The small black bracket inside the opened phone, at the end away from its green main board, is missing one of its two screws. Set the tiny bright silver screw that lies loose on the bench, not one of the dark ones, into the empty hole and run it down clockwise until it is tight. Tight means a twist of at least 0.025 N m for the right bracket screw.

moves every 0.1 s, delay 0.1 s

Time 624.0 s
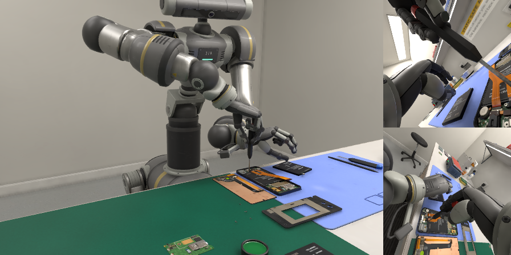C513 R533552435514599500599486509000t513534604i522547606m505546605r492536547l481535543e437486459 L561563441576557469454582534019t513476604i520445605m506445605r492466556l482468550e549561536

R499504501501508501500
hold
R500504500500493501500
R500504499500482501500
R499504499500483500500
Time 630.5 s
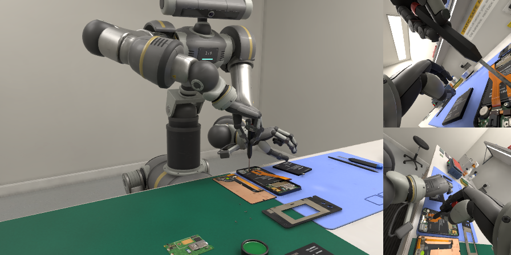C513 R533552435514599503598486511000t513533604i522547606m505546605r492536547l481535543e436489459 L561563441576557469453582534019t513476604i520445605m506445605r492466556l482468550e549561536

R501504502497504501500
R500503502498506501500
R500503501499508501500
R500504501500508501500
hold
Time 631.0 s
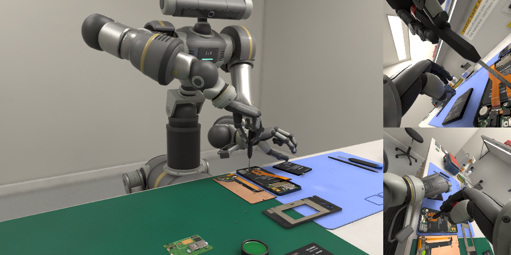C513 R533552435513599498599487502000t513533604i522547606m505546605r492536547l481535543e436485460 L561563441576557469454582534019t513476604i520445605m506445605r492466556l482468550e549561536

R499504499500493501500
R499504498500483501500
R499504499501483500500
R500503501501490500500
R500504501500502500500e501496500
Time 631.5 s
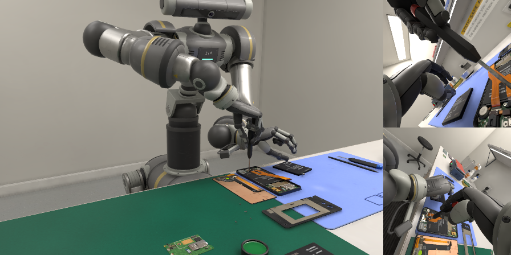C513 R533552435513599501598487518000t513533604i522547606m505545605r492536547l481535543e437489459 L561564441576557469453582534019t513476604i520445605m506445605r492466556l482468550e549561536

R500504501500510501500
R499503501500508501500
hold
R500504499
hold
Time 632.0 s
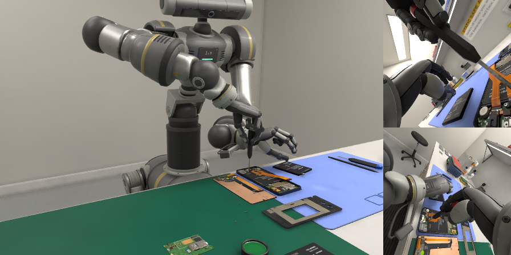C513 R533552435513599499599487509000t513533604i522547606m505546605r492536547l481535543e437486459 L561564441576557469454582534019t513476604i520445605m506445605r492466556l482468550e549561536

hold
hold
R499504501499501500500
R499503501498503500500
R499503501499506500500
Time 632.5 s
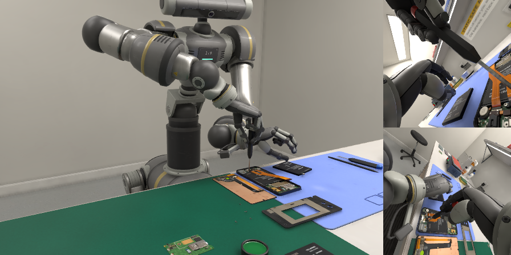C513 R533552436513599498599487508000t513533604i522547606m505546605r492536547l481535543e436486459 L561563441576557469454582534019t513476604i520445605m506445605r492466556l482468550e549561536

R499504500500508500500
R499504501500508500500
R499503501500505501500
R500504500500493501500e500515498
R500504499500482501500
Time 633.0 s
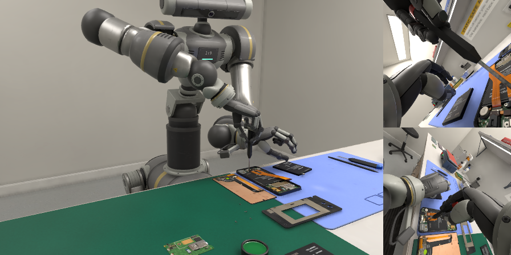C513 R533552436513599495599487499000t513533604i522547606m505546605r492536547l481535543e436482460 L561563441576557469454582534019t513476604i520445605m506445605r492466556l482468550e549561536

R499504498500483500500
R499503499500491500500
R499503500500502501500
R499504501501510501500
R499504501501509500500
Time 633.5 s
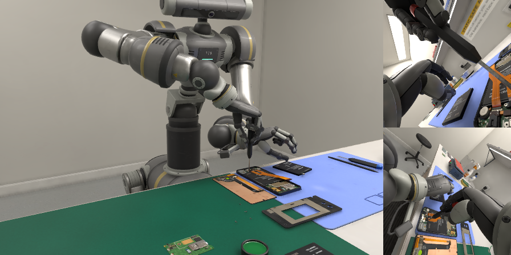C513 R533552435513599497598487513000t513533604i522547606m505546605r492536547l481535543e436489459 L561563441576557469454582534019t513476604i520445605m506445605r492466556l482468550e549561536

hold
R500504499
hold
hold
hold
R499503500499500501500
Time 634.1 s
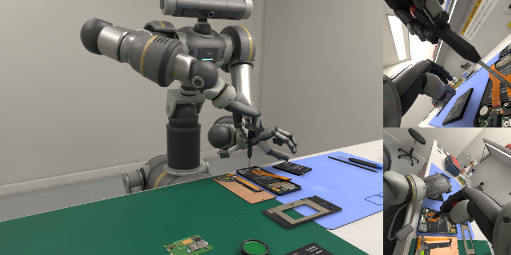C513 R533552436514599497599487507000t513533604i522547606m505546605r492536547l481535543e435488460 L561563441576557469454582534019t513476604i520445605m506445605r492466556l482468550e549561536

R499503501498502501500
R500503501498505501500
R499504500499508500500
R499504500500508500500
R499504500501505501500
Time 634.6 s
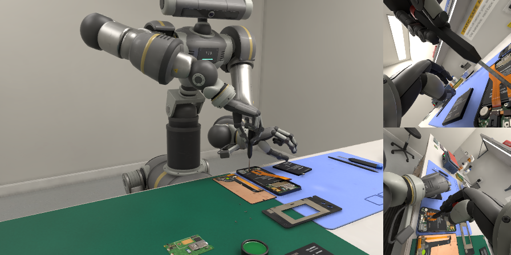C513 R533552436513599494599487499000t512533604i522547606m505546605r492536547l481535543e435484460 L561563441576557469454582534019t513476604i520445605m506445605r492466556l482468550e549561536

R500504499500493501500
R500504499500482501500
R499504499500483500500
R499503500500491500500
R499503500500502501500
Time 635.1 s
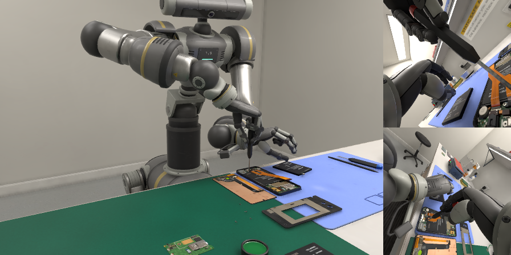C513 R533552436514599496598487515000t513533604i522547606m505545605r492536547l481535543e435489459 L561564441576557469453582534019t513476604i520445605m506445605r492466556l482468550e549561536

R500504500500510501500
R500504500500508500500
R499503500501503500500
hold
hold
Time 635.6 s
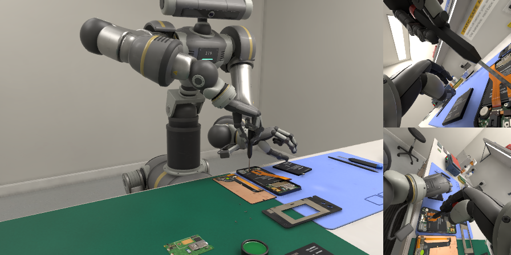C513 R533552436513599495599487506000t513533604i522547606m505546605r492536547l481535543e435488460 L561563441576557469454582534019t513476604i520445605m506445605r492466556l482468550e549561536

hold
hold
R500502500
R499502499501500500500
R498502497503500499500
R498502496504500498500
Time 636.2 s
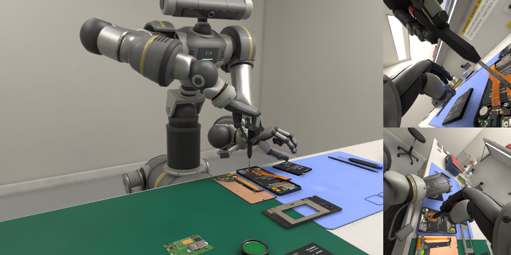C513 R533552436513599496599487506000t513533604i522547606m505546605r492536547l481535543e435488460 L561563441576557469453582534019t513476604i520445605m506445605r492466556l482468550e549561536

R498502496504500498500
R498502496504500499500
R498502496504500499500
R498503496504500498500
R498503496505500498500
